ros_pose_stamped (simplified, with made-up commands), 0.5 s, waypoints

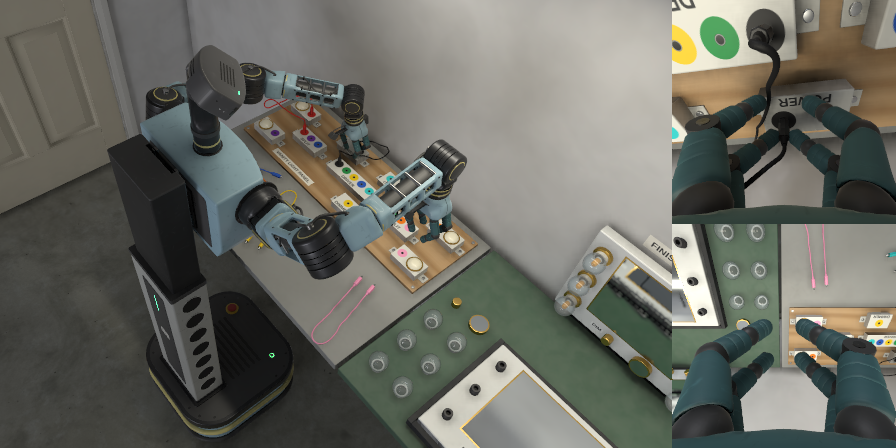R 323 -459 389, 0 0 -100, 0 100 0, 20, tips 19 -18 131, 19 18 131, -19 18 131, -19 -18 131. L 610 47 64, 15 -2 -99, 14 99 0, 31, tips 19 24 131, 19 -24 131, -19 -11 129, -19 12 129. Base. Camera -455 -930 1500, 44 43 -79, 75 -65 7
right_pose: {position: {x: 0.3230, y: -0.4588, z: 0.3888}, orientation: {x: 0.000, y: -1.000, z: -0.001, w: 0.001}}
right_gripper: {position: 0.0201}
right_thumb: {thumb_x: 0.0186, thumb_y: -0.0179, thumb_z: 0.1313}
right_index: {index_x: 0.0186, index_y: 0.0183, index_z: 0.1312}
right_middle: {middle_x: -0.0186, middle_y: 0.0183, middle_z: 0.1312}
right_ring: {ring_x: -0.0186, ring_y: -0.0183, ring_z: 0.1312}
left_pose: {position: {x: 0.6096, y: 0.0471, z: 0.0638}, orientation: {x: 0.068, y: 0.995, z: -0.004, w: 0.078}}
left_gripper: {position: 0.0310}
left_thumb: {thumb_x: 0.0185, thumb_y: 0.0236, thumb_z: 0.1312}
left_index: {index_x: 0.0186, index_y: -0.0236, index_z: 0.1314}
left_middle: {middle_x: -0.0186, middle_y: -0.0113, middle_z: 0.1292}
left_ring: {ring_x: -0.0186, ring_y: 0.0119, ring_z: 0.1293}
base: {forward: 0.0000, left: 0.0000, turn_left: 0.000}

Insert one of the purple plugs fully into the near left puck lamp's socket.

right_pose: {position: {x: 0.3237, y: -0.4315, z: 0.3629}, orientation: {x: 0.120, y: -0.993, z: -0.003, w: -0.020}}
right_thumb: {thumb_x: 0.0186, thumb_y: -0.0181, thumb_z: 0.1313}
right_index: {index_x: 0.0186, index_y: 0.0186, index_z: 0.1314}
right_middle: {middle_x: -0.0186, middle_y: 0.0186, middle_z: 0.1314}
right_ring: {ring_x: -0.0186, ring_y: -0.0186, ring_z: 0.1314}
left_pose: {position: {x: 0.6081, y: 0.0470, z: 0.0740}, orientation: {x: 0.068, y: 0.994, z: -0.004, w: 0.080}}
left_gripper: {position: 0.0369}
left_thumb: {thumb_x: 0.0185, thumb_y: 0.0265, thumb_z: 0.1312}
left_index: {index_x: 0.0186, index_y: -0.0266, index_z: 0.1314}
left_middle: {middle_x: -0.0186, middle_y: -0.0266, middle_z: 0.1312}
left_ring: {ring_x: -0.0186, ring_y: 0.0272, ring_z: 0.1308}
base: {forward: -0.0001, left: 0.0000, turn_left: 0.000}
